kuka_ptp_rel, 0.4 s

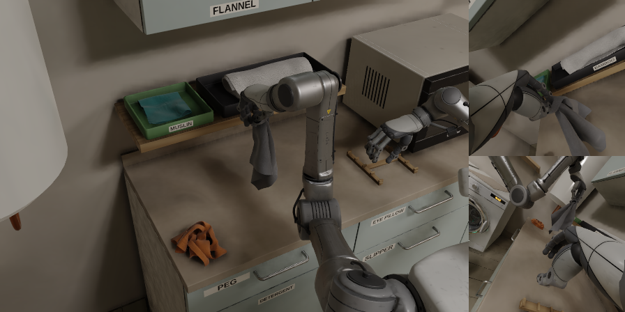R joints 56 44 -26 86 112 -80 -50, 673 -136 124, -2 37 -93, -6 93 37, 44, tips 14 21 135, 25 81 135, 7 81 136, -12 82 132. L joints 67 -1 12 106 -33 -116 10, 673 256 321, 29 7 -95, -85 -44 -29, 0, tips 19 -53 131, 29 -63 136, 5 -58 134, -11 -54 131. Torso joints 663. Base. Camera -330 543 996, 78 -18 -61, -23 -97 -1

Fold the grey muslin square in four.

R: GRIP(44.3)
L: PTP_REL {A1 3.29, A2 -5.99, A3 3.19, A4 2.48, A5 2.06, A6 -0.08, A7 -7.59}
